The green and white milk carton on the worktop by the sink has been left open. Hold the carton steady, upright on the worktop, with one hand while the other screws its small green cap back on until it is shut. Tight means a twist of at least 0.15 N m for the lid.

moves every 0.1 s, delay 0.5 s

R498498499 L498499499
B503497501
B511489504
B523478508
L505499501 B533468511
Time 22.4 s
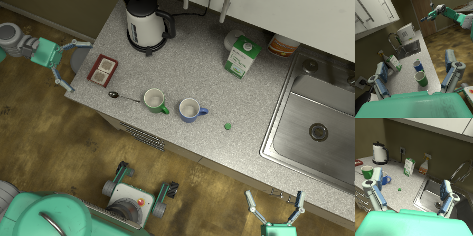C576 R561675246501508600600497499116e563720124 L431671329593507464463519409116e314661297

B540461513
B544458515
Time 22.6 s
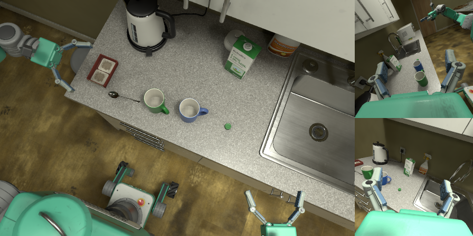C576 R561675246501508600600497500116e563720124 L431671329593507464463519409116e314661297

B544459515
B540463514
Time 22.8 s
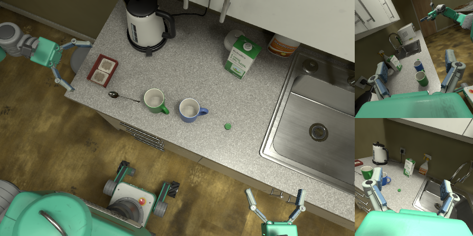C576 R562674249500508600600497500116e566720125 L431671331593506465464520409116e315661297

R495497500 B532470511
B523480508
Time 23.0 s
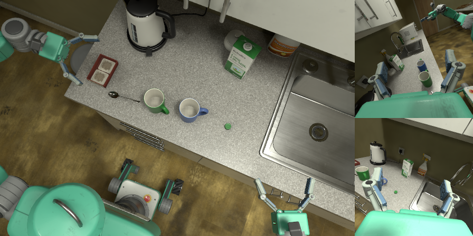C576 R568674254499508600600497501116e575720131 L436671335594506466465519408116e322661299

B511491504
hold
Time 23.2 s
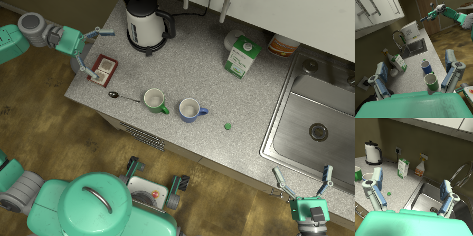C576 R581675262497508600600497503116e587721139 L447671339594507468467519408116e332660302

hold
hold
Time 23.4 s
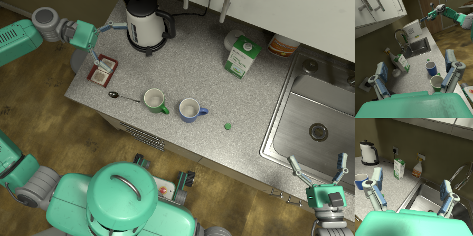C576 R592676270495508600600498505116e600720148 L456671345595508470469519407116e340661305

hold
hold
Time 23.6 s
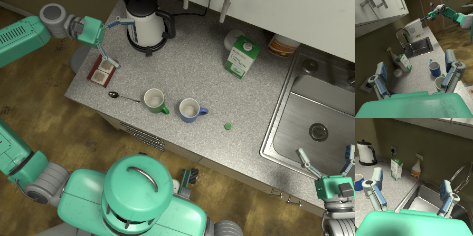C576 R598676276493508599600498507116e607720153 L462671349595508471470519407116e345661307

hold
hold
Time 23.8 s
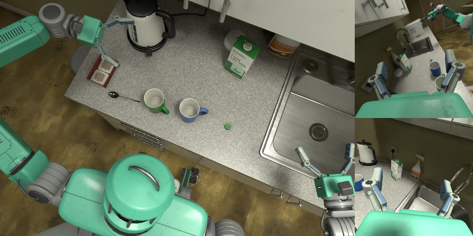C576 R598676276493508599600498507116e608720155 L461671349595507471470519407116e345661307

hold
hold
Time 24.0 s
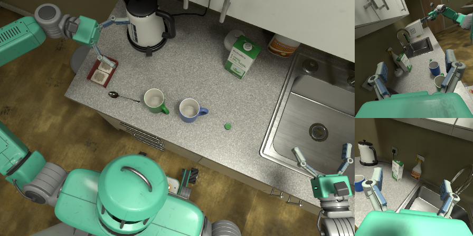C576 R595675276493508599600497507116e608720155 L458671349596507471470519406116e344661307

hold
R498497499 L498497499
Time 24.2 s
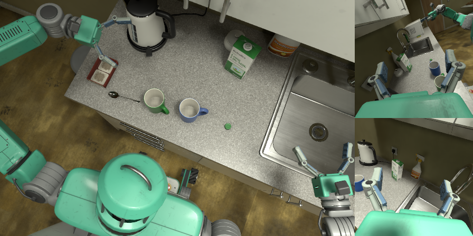C576 R596675276493508599600497507116e608720154 L460671349595507471470519407116e345661307

R499491499e500493500 L498492499e501493501
R499483499e500484500 L499483499e501484501
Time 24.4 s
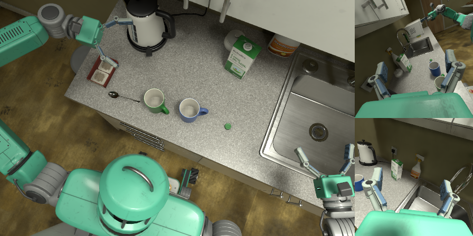C576 R597675276493508599600497507116e608720154 L460671348595507471470519407116e346661307

R498475499e501477501 L499475499e501477501
R498472499e502475502 L498472499e502475500
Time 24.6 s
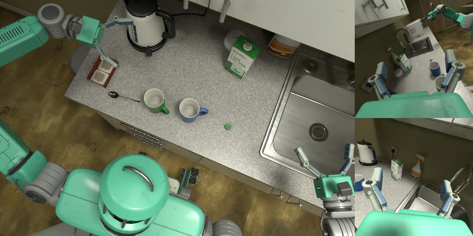C576 R597675276493508599600497507116e608720154 L460671349595507471470519407116e346661307

R498471499e503476503 L498472499e502476500
R498475499e501477502 L498476499e501478500
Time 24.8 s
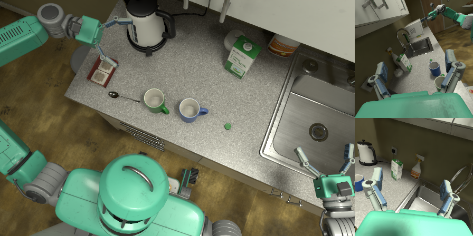C576 R597675276493508599600497507116e608720154 L460671349595507471470519407116e346661307

R498482499e498480498 L499483499e500481502
R498491499e497487497 L499491499e500488502
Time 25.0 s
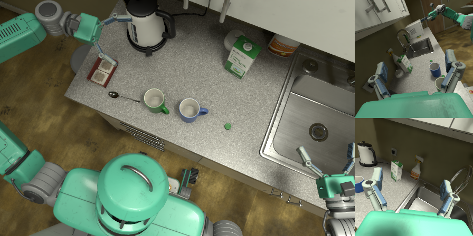C576 R597671276493508599600497507116e608717154 L460667349595507471470519407116e346658307

hold
R499499499
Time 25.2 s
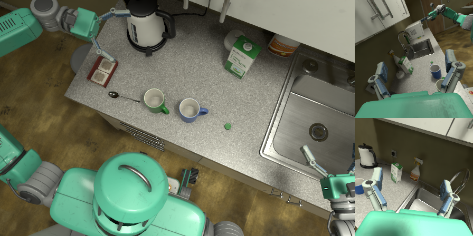C576 R597665276493508599600497507116e608712154 L460661349595507471470519407116e346653307

hold
L498498499
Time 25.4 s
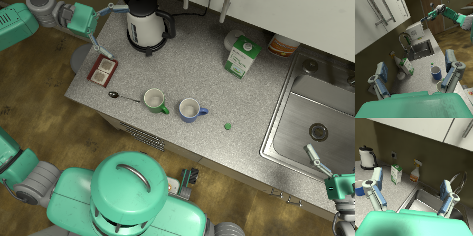C576 R597660276493508599600497507116e608708155 L460656349595507471470519407116e346648307

R498499500 L499499499
R495506502498498499500 L507503499499497502500
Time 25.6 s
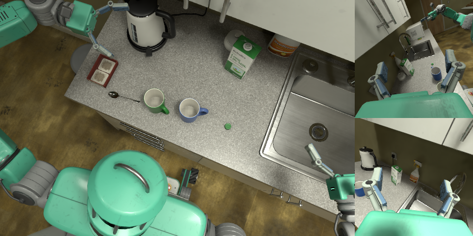C576 R596660276493508599600497507116e608704154 L460655349595507471470519407116e346645307

R490515505496495497496 L517509499498494504500
R485526509493493496500 L529516499497490506500
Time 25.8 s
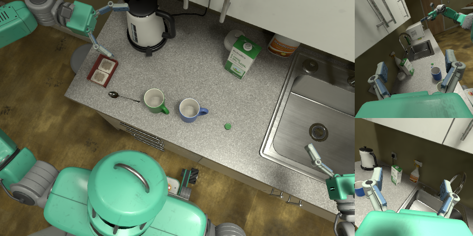C576 R597660276493508599600497507116e608705154 L460656349595507471470519406116e346645307

R482534512491491495485 L538521500497486507500
R479540514489489494500 L544524500496483508500
R478542514489487494474 L546526500496482508500
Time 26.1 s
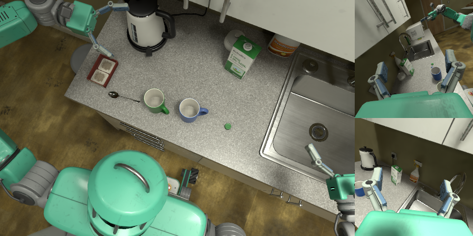C576 R597660276493508599600497507116e608705154 L460656349595507471470519407116e346645307

R477542514490487494500 L546526500496482508500
R477542514490487494463 L546526501496482507500
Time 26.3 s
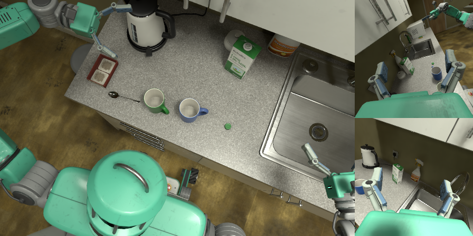C576 R595663277490511599599496510116e608705154 L464657349596509475473517405116e347643307

R477542514490487495500e512489518 L545526501496482507500
R477542514490487495487e512486521 L545527501495481506500
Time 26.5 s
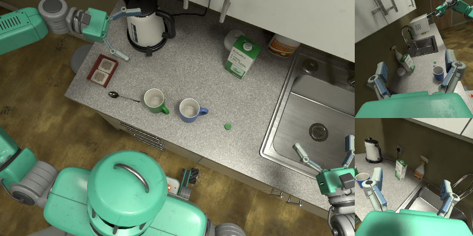C576 R592668279487515598599494514116e609704155 L469661349597512481479515403116e351641308

R477542514490487495500 L545526502496481506500e540532536
R477541514490486494489 L545526503496481505500e548530532
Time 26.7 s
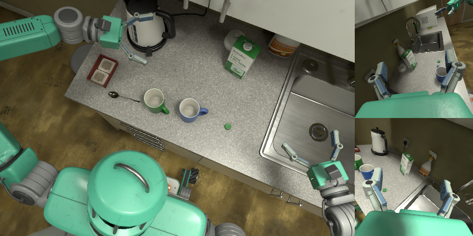C576 R588677282479523595597491523116e610703157 L479666349598518492490511401116e356639310

R477542513490486495500 L545527503496481504500
R478541512491486495490 L546524502497480503500
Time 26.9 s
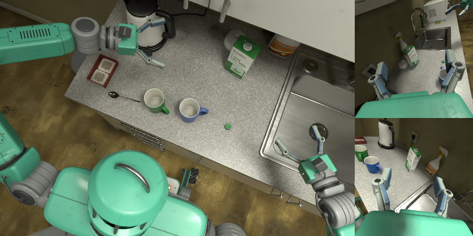C576 R583688286470533590593489535080e612702160 L491673350597524506505507400116e363639314

R478542512491486496500 L545525503497480503500
R477542513491486496500 L545526503497480503500
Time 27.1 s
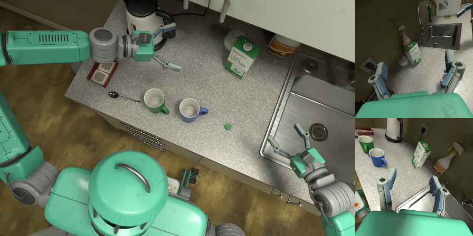C576 R579695288465538585590489542075e615700164 L499677350595528515514505401116e370643320

R478542513492486496500 L545526505497480503500
R478541512492485496500 L544526505498481502500
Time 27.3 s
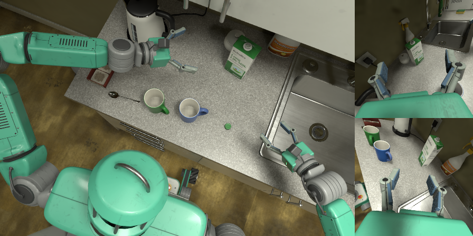C576 R574706292457547577583488554058e618698170 L510685351589534529530502405116e379649327

R479537511493486497500 L540524506499482502500
R481532509494488497500 L534521508499484501500
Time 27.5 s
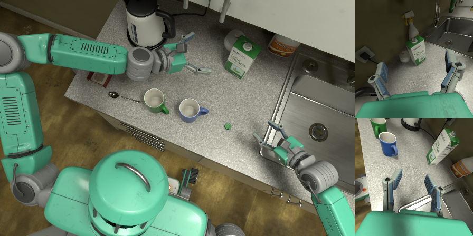C576 R570713294452552571579489561053e620696177 L518689352585537537539501408116e391653331

R485525507495491498500 L525515508500487501500
R488518504496494498500 L516511507500490500500
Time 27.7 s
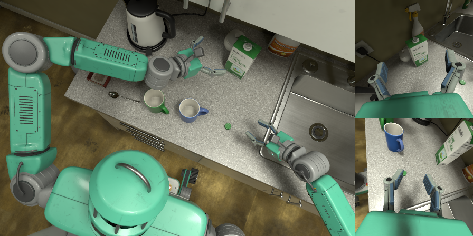C576 R565724298446559560570492571048e623695186 L530696353577541550555500416116e405655331

R492509502498496499500 L508505505500494500500
R494504501 L503503503500497500500
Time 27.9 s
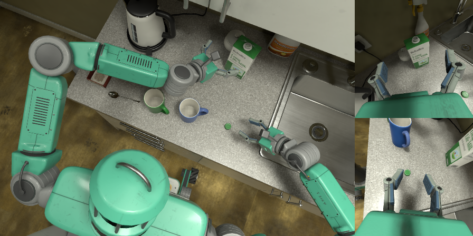C576 R561734300442564550562494579048e625694195 L539702354568543559565500424116e420658330

L500500502
L499499501500499499500
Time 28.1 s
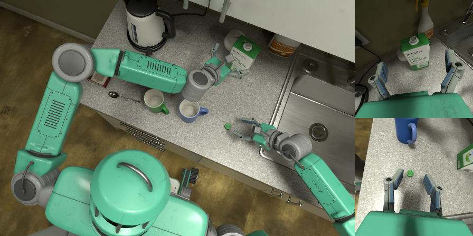C576 R557741303439567542554497584048e626693204 L547707356561545566574500432116e431661327

R499499499
hold
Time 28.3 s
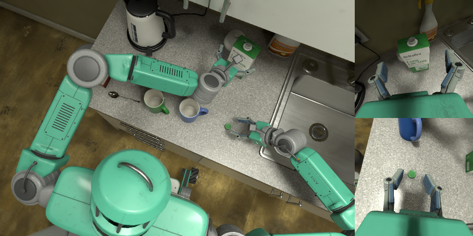C576 R555745304437569537550499587048e626694209 L551710358555545570578500438116e438664325

hold
hold
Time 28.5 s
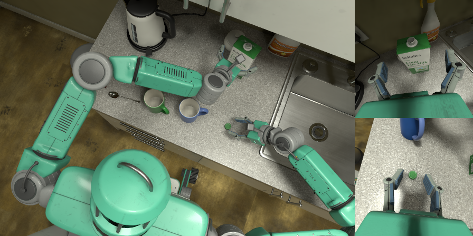C576 R554747304437569535548500588048e626694211 L552711358553546571580501440116e440665324

hold
hold
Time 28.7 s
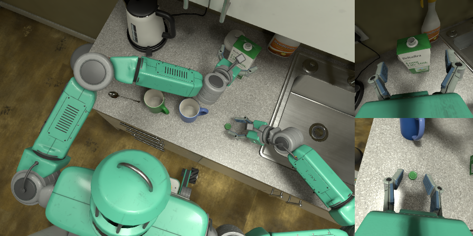C576 R554747304437569535548500588048e626694211 L552711359553545572580500440116e441665324

R498497499 L498497498
R498496499
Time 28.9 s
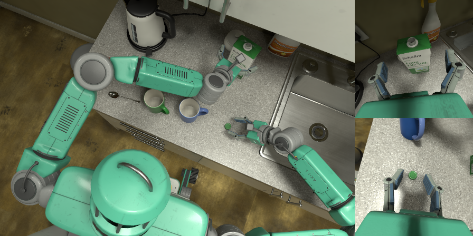C576 R554747304437569535548500588048e626694211 L552711359553545572580500440116e441665324

hold
R498498499 L498498499
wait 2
R496502500499499500500 L501507503
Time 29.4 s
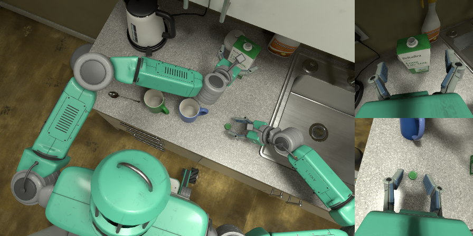C576 R554747304437569535548500588048e626694211 L552711359553545572580500440116e441665324

R494507502e500506508 L505519509e507509498
R493512504 L509529514e516523498
R493514505500500499493 L511531516500500500489e517530498
R493514504 L511530515
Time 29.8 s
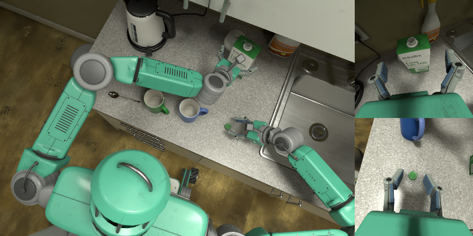C576 R554747304437569535548500588048e626694211 L552711359553545572580500440116e440665324

R493510503500500500490 L510523514501500500485
R494508501 L508518512
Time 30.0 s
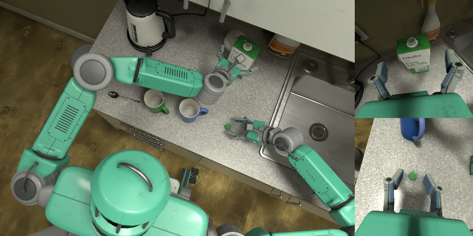C576 R553747304437569535548500588048e626694211 L553712359553545572580500441116e441666324

R495506500 L506513508
R497503500 L502505505
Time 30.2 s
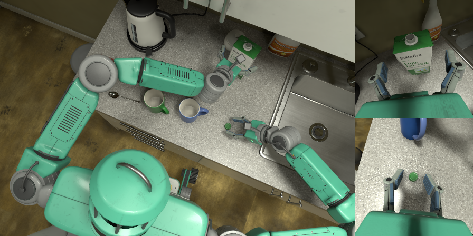C576 R552750305436569534548500588048e625695213 L555717362553545572580500440116e444669324

R498500500 L500501501
hold
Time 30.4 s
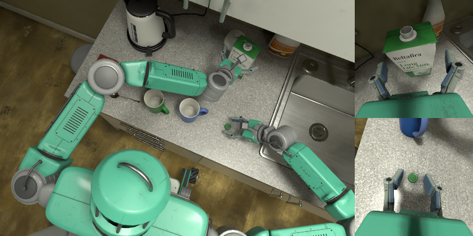C576 R551753306437570534547500588048e625697216 L557725366553546572580500441116e446675323

R498498499500500499462 L498498499500500500483
L498498499
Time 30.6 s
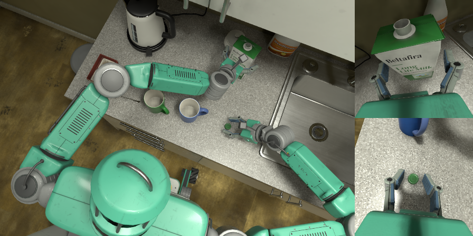C576 R550755306436569534547501588039e625697217 L560729368553545572580500441104e449679322

hold
hold
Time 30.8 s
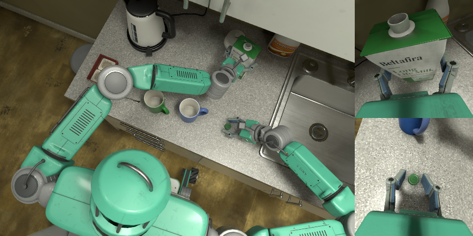C576 R549756307436569534547501588038e625698217 L560731370553545572580500441101e450681322

hold
L498498499500500500493
